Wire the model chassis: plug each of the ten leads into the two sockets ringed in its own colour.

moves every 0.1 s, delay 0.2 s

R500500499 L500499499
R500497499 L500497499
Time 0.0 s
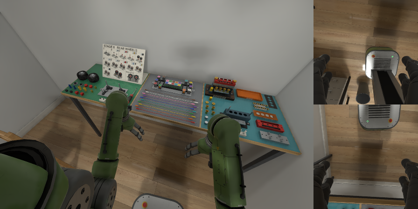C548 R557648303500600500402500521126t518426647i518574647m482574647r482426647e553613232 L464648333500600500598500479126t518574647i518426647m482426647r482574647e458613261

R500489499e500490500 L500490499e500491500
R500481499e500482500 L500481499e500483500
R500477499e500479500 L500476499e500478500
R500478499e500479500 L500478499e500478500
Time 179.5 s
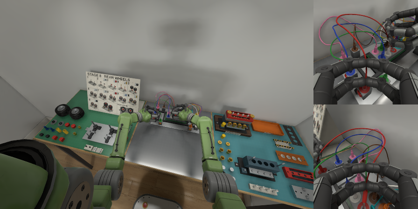C548 R533666391444537574579497561000t518495632i518506631m482507632r482494632e558630269 L502669384568547556563500422000t519505632i518495632m482494632r482506633e457634272

hold
hold
hold
hold
hold
hold
hold
hold
hold
hold
Lm500518488
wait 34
R499502498
R499503498
R500504498
R500506498
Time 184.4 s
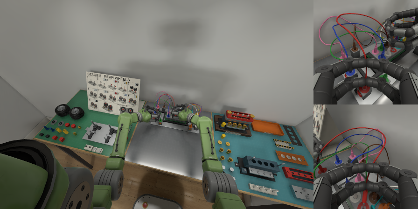C548 R533667390444537574579497561000t518495632i518506631m482507632r482494632e558630269 L502669384568547556563500422000t519505632i518495632m482494632r482506633e457634272

R500506498
R500505497
R501504494
R503503490
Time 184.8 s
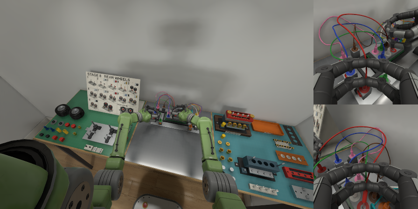C548 R533668390444537574579497561000t518495632i518506631m482507632r482494632e558630269 L502669384568547556563500422000t519505632i518495632m482494632r482506633e457634272

R504503488
R504504487
R504507488
R504510490
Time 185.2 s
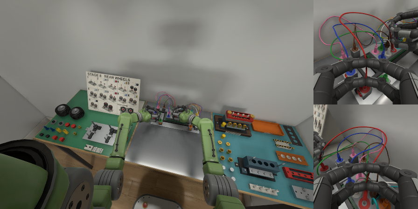C548 R535667387444537574579497561000t518495632i518506631m482507632r482494632e559631265 L502669384569547556563500422000t519505632i518495632m482494632r482506633e458634272

R502515493
R501518495i500492496
R500521495t500506496i500491495m500491495r500509494
R500525494i500490495m500490495r500510494
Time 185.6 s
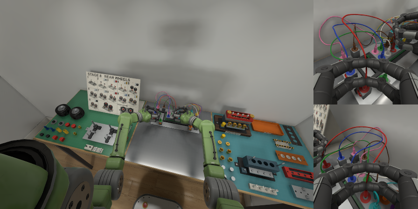C548 R535667387444536575579497561000t518495632i518506631m482507631r482494632e559632265 L502669384568547556563501422000t519505632i518495632m482494632r482506633e457634272

R500526494497499500500t500507495i500490494m500489495r500511494
R500527493i500489494m500488495r500512494
Rt500505497i500493496m500492497r500508496
hold
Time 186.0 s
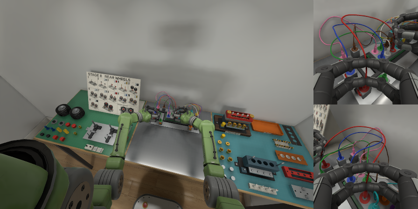C548 R536667388444535575579496561000t518495631i518506631m482507630r482494631e559632266 L502669385569547556563501422000t519505632i518495632m482494632r482506633e458634274

hold
R500529493i500492496r500509496
R500531492t500506496i500491495m500491496
R499532491m500490496r500511495
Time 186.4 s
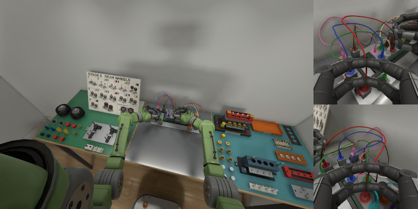C548 R536668387444535575579496561000t518495632i518506631m482506630r482494631e559632266 L502669385569547556563501422000t519505632i518495632m482494632r482506633e458634274

R499529493i500492495m500492497r500509496
Rt500505497i500493496m500492498r500508497
hold
hold
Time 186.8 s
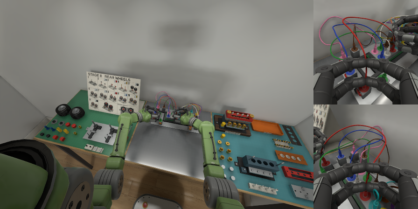C548 R536669387444535575579496561000t518495632i518506631m482506630r482494631e559632266 L502669385569546556563501422000t519505632i518495632m482494632r482506633e458634274

L501502502
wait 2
R499529493
hold
R499522493t500503498i500495497m500495499r500506498 Lt500491492i500513490m500514490r500486488
R499515493t500497498i500501498m500501500r500499499 Lt500500496i500503495m500503495r500497494
R499509494t500492499i500507499m500506500r500493499 Lt500507498i500493498m500494498r500506497
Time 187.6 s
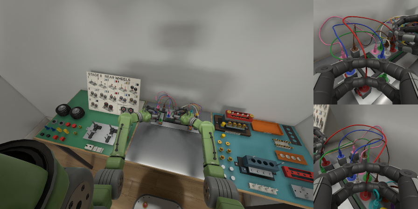C548 R536669387444535575579496561000t518495632i518506631m482506630r482494631e559632266 L502669385569546556563501422000t519505632i518495632m482494632r482506633e458634274

R499505495t500492500i500507500m500507501r500492500 Lt500508499i500491499m500492499r500508498
R500502496t500494500m500508501 Lt500508500i500491501m500492501r500509500
Rm500507502 L500499499t500503500i500495501m500493502r500505501
R501500497m500507502 L498493498m500498501
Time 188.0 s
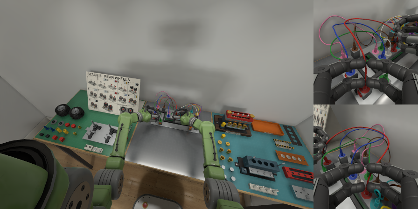C548 R535669384444537574579497562008t518487631i518512630m482510629r482488630e558632263 L502670384568547556563500422008t519512630i518489630m482489629r482511630e457634272

R502494497i500501500 L496488495
R502493496m500502501 L495486493m500501500r500499500
R502494496 L495487493
R501496497m500499500 L496491496
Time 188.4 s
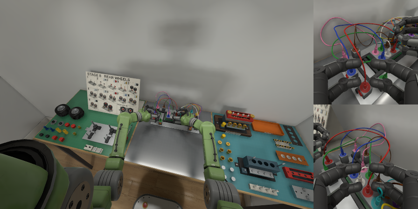C548 R536668383444538573579498562012t518486630i518514631m482517631r482486631e558632261 L501667382568547556563500422012t519514630i518486630m482485631r482515631e457634269

hold
Rm500498500
Rm500498499
Rm500498499
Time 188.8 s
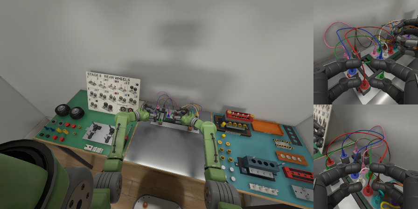C548 R536667383443537574579498562012t518486630i518514631m482517631r482486631e558632261 L499664382568547556563500422012t519514630i518486630m482486631r482514631e457633269

R501496497m500498499 L500497497
R503487494m500498499 L498492496
R507475489 L495487494500501500500
R511465481 L492482492500504501500
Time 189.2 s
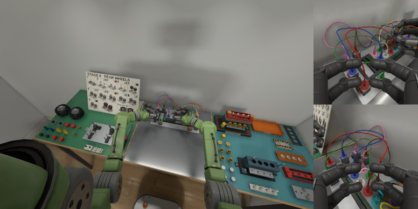C548 R536666382443538573579498562012t518486630i518514631m482515631r482486631e558632260 L499663381568547556563500422012t519514630i518486630m482486631r482514631e457633268

R513462473499499499500 L490480491499506502500
R515469464497497498500 L490485491499508502500
R517479458496495497500 L491489492499510502500
R519491456495494497500 L491492492499511502500
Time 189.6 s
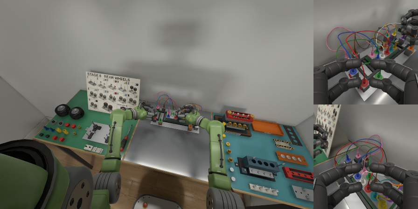C548 R541652373443539573578497562012t518486630i518514631m482514630r482486631e558630251 L496656378571549551558501419012t519514630i518486630m482486631r482514631e456631270

R524498457495493497500 L490493492498511502500
R532500462495493497500 L489495491498510503500
R540499470494493496500 L489496490499510503500
R546499479494493496500 L489499489499510502500
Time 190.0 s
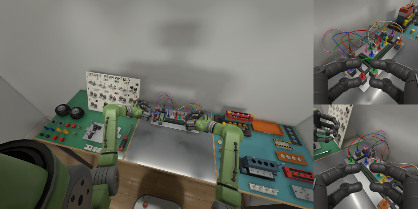C548 R551648355440547565573498568012t518486630i518514631m482514630r482486631e558628243 L492653375577552538545501410012t519514630i518486630m482486631r482514631e454628275

R549501485495494497500 L488500490499510502500
R547508488496496498500 L487502489498510502500
R539514490497497498500 L487503489499508502500
R526514493 L489503490
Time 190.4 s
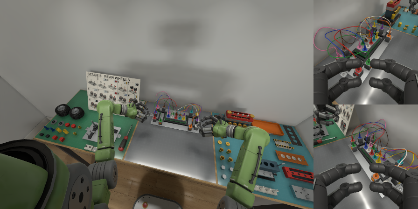C548 R570648346437554556567500574012t518486630i518514631m482514630r482486631e566625249 L486652370579555526531501405012t519514630i518486630m482486631r482514631e451626279

R514510496 L492503492
R505505497
hold
hold
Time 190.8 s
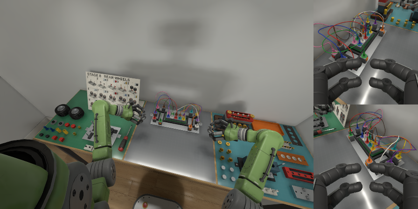C548 R580654343437556554565501576012t518486630i518514631m482514630r482486631e569624251 L482654366580556522526501403012t519514630i518486630m482486631r482514631e450626278

hold
hold
hold
hold
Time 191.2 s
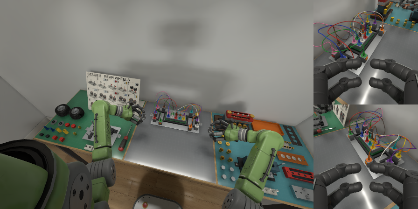C548 R580654343437556554565501576012t518486630i518514631m482514630r482486631e569624251 L482654366580556522526501403012t519514630i518486630m482486631r482514631e451626278

hold
hold
hold
hold
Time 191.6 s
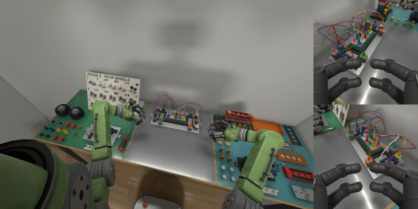C548 R580654343437556554565501576012t518486630i518514631m482514630r482486631e569624251 L482654366580556522526501403012t519514630i518486630m482486631r482514631e451626278

hold
hold
hold
hold
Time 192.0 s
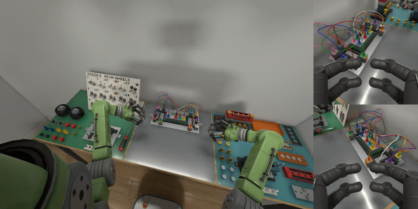C548 R580654343437556554565501576012t518486630i518514631m482514630r482486631e569624251 L482654366580556522526501403012t519514630i518486630m482486631r482514631e451626278

done
